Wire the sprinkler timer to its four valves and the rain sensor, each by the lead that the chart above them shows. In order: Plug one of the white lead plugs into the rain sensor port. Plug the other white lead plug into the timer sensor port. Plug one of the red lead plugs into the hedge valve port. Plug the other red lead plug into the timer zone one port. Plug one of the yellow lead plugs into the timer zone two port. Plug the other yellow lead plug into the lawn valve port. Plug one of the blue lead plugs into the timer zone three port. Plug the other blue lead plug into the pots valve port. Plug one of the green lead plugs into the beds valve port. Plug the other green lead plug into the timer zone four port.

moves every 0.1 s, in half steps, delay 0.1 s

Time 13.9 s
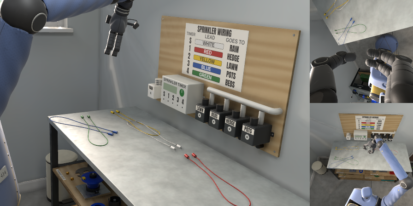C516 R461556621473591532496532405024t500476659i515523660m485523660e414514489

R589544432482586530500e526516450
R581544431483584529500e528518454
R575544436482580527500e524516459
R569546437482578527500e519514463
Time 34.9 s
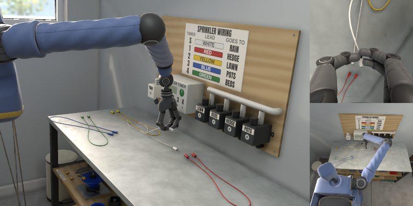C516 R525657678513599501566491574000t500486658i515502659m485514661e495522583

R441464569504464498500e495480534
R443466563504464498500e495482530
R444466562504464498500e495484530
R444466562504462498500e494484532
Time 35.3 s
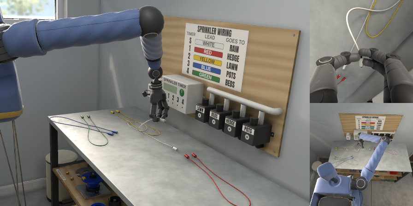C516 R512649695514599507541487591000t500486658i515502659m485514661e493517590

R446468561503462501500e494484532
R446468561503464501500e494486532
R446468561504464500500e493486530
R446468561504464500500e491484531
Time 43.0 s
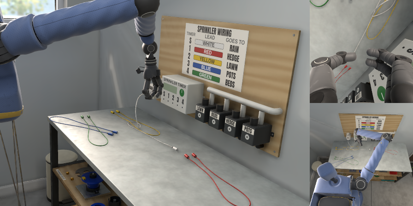C516 R508622686510599500555494583024t500476659i515522660m485522660e489500585

R541514440495534503500e509522473
R541526445495534503500e509528478
R541536454495532503500e511534486
R540546459496526502500e512538489
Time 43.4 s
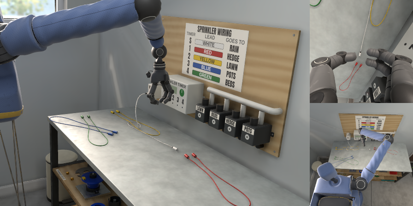C516 R518628674507600494574499567024t500476659i515522660m485522660e490505579

R536554466498516501500e512540489
R535556468500508500500e511540490
R534558469e511542490
R535556471e510540488
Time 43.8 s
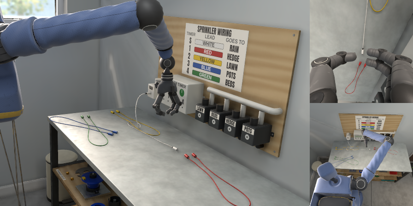C516 R526640667505600493579500561024t500476659i515522660m485522660e492512577

R533558472e510542493
R533554472e508538494
R524542476
R517526485
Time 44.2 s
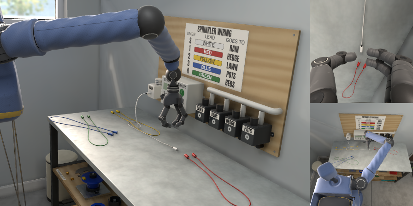C516 R533652661505600493579500561024t500476659i515522660m485522660e494519575

R506512495
hold
hold
hold
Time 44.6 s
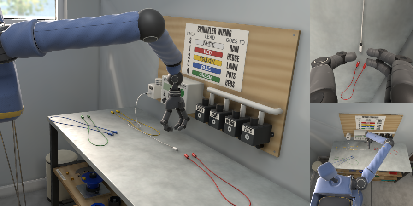C516 R535654660505600493579500561024t500476659i515522660m485522660e494520574

R497496499
hold
hold
hold
R497524499
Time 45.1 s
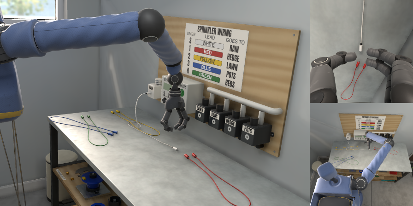C516 R535654660505600493579500561024t500476659i515522660m485522660e494520574

R497552499
R498570496500498500500e508544520
R501566497
R498552496
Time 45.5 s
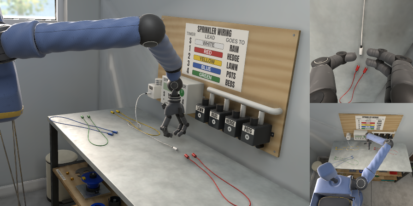C516 R535666659505600493579500562024t500476659i515522660m485522660e496528577

R496538497
R497528499e504536503
R497528499e504550500
R497526499e504544498
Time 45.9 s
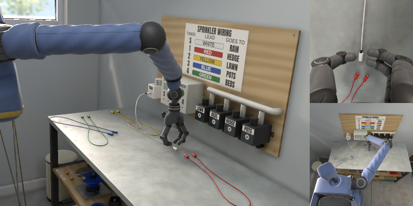C516 R535675659505600493579500562024t500476659i515522660m485522660e496535577

R497520499t500505500i500496500m500495500
R496510502t500506500i500495500
R496502502i500495500m500495500
Rt500504500i500496501m500495500
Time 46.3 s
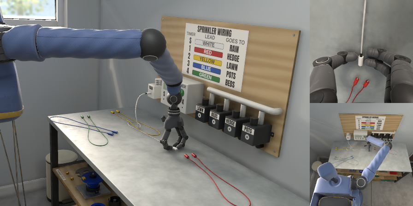C516 R535679659505600494579500562015t500481659i515519659m485518660e497538577

Ri500496501m500495500
Rt500503500i500496501m500495500
Rt500498500i500496501m500499500
Ri500496501
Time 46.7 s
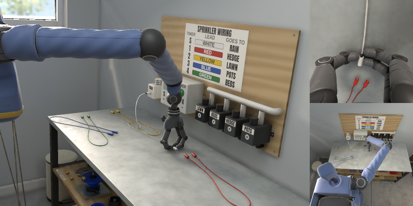C516 R535679659505600494579500562008t500484659i515514659m485514661e497538576

Ri500496500m500501499
Ri500496501
Ri500496501
R496500500i500496501
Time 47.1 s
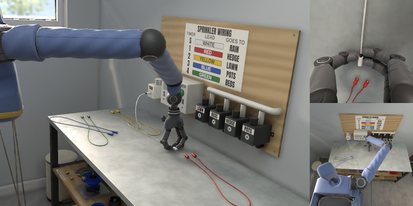C516 R535679659505600494579500562008t500481659i515509659m485515660e497538576

Ri500496501
Ri500496501
Rt500502500i500501500
Rt500509496i500496497m500494497
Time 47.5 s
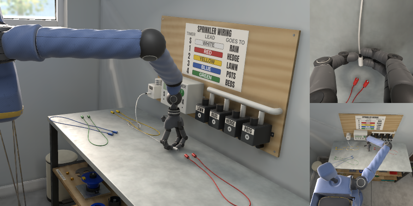C516 R535679659505600494579500561007t500481659i515506660m485515660e497538576

Rt500515492i500491494m500489494
Rt500518489i500486492m500485492
hold
Rt500516491m500485493
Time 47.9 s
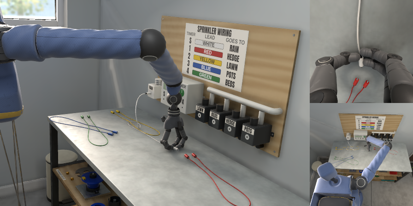C516 R535679659505600494579500562001t500486657i515504658m485514659e497538577

R497496499
R497492499t500516490i500488493m500484492
R497490499t500515491i500488494m500485493
R496486500t500512493i500491495m500487494
R496480502
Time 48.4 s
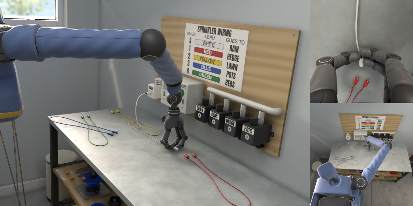C516 R535678659505600493579500562000t500486658i515503659m485514660e496537576

R496472502i500491495m500487494
R496466502
R497462499
R497460499
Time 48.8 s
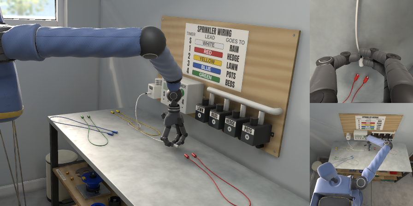C516 R535673659505600494579500562000t500486658i515503659m485514660e496534574

R497466499
R498476501
R498486501498500501500e500494513
hold
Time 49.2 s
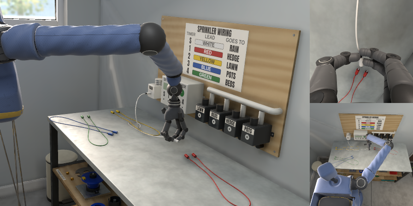C516 R535667659505600494579500562000t500486658i515503659m485514661e496531574

hold
hold
R491470505502494499500
R483442511501486497500
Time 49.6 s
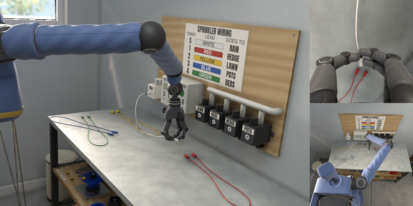C516 R535667659505600493578500562000t500486658i515503659m485514661e496530574

R470420520503476496500t500514492i500490494m500486493
R459418530504468498500e492452493
R458418533504464498500e491452491
R460422532505462497500t500516490i500489493m500485492e491456491
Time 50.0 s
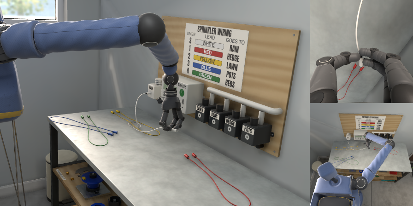C516 R529651664508600497565497576000t500486658i515503659m485514661e494519571

R463426528505462497500t500517489i500487492m500483491
R465428527504462498500t500518488i500487491
R463432528504462500500
R462436531506462499500m500482490
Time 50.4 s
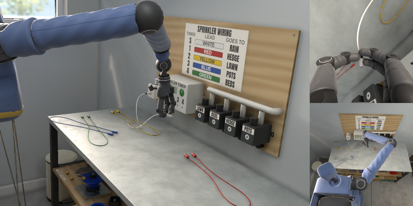C516 R520633671510599505537492593000t500486658i515502659m485514661e492511567

R461444538506464499500e492474497
R459454546504464500500e494476514
R457468556504462500500e498486521
R456482563505462502500e501496529
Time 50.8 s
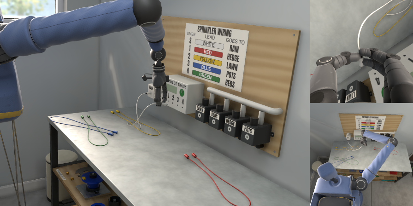C516 R513624679509599511513488598000t500486658i515502659m485514661e490505569

R458498567505462502500t500517489i500488492m500483491e504506534
R459508568507462501500t500515490i500489493m500485492e505510540
R459512573507462501500t500513492i500491494m500487493e506514546
R460512575506464503500t500515491i500489493m500485492e506516551
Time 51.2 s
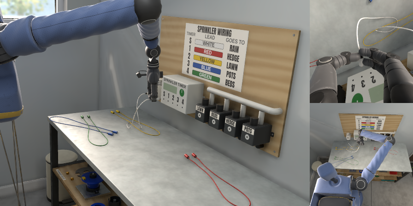C516 R505625694505598517485484598000t500486658i515503659m485514661e491505579

R466516574506468503500e505518554
R481518568505472502500
R506518555504480500500t500517489i500488492m500484491
R525518544503488501500t500516490
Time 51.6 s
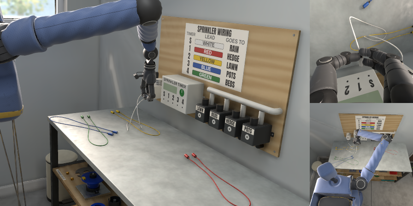C516 R500629709499598520463481591000t500486659i515503659m485514661e491508590

R532516531t500517489
R530510523t500514492i500490494m500486493
R524504517502500499500t500513492i500491494
R516500514
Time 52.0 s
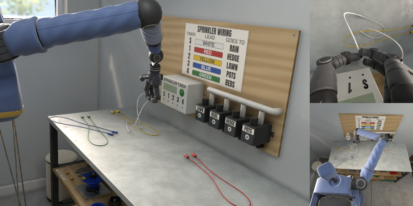C516 R507633716497598521460480590000t500486659i515503659m485514661e491511596

R509498509
Re499502507
hold
hold
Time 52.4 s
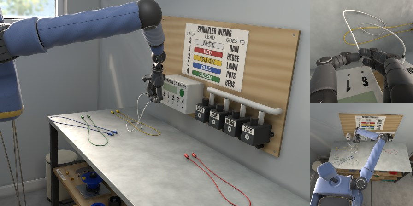C516 R509633717497598521460479589000t500486659i515503660m485514661e491511597

hold
hold
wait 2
R506496508501500497500
R514496515
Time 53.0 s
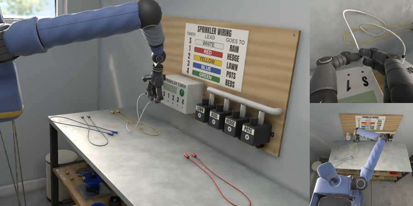C516 R509633717498598521460479589000t500486659i515503660m485514661e491511598

R517498516501500497500
R514498513
R512496510
R509496509
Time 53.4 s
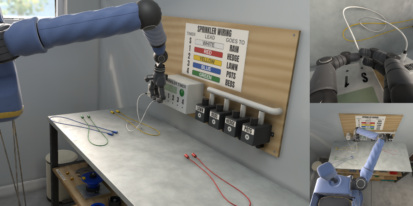C516 R513633720499598522460479589000t500486659i515503660m485514661e491512600

R512496510t500515491i500489493m500485492
R515496512t500517489i500488492m500484491
Rt500518488i500486491m500482490
hold
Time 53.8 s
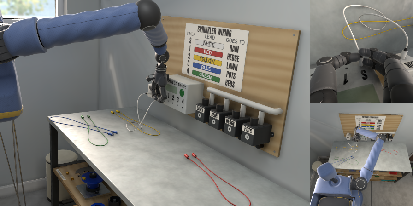C516 R515633721499598522460479589000t500486659i515503660m485514661e491513602

R501496502
R498498501i500487491
R497498499e498496505
Re498498505
